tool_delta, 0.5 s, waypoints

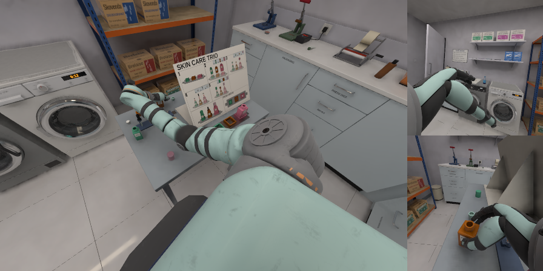R -210 488 586, -21 78 59, 94 0 34, 42, tips 13 13 104, 20 68 105, 5 67 106. L -492 178 -245, -8 46 88, 91 40 -12, 81, tips 13 10 103, 18 -89 104, 3 -89 105. Base. Head -49 51. Camera 535, 5 81 59, 100 -6 0

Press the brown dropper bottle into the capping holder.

R500500503501500499489t500505500i500493500m500494500 L500500501500500500500 B500501501 E505500
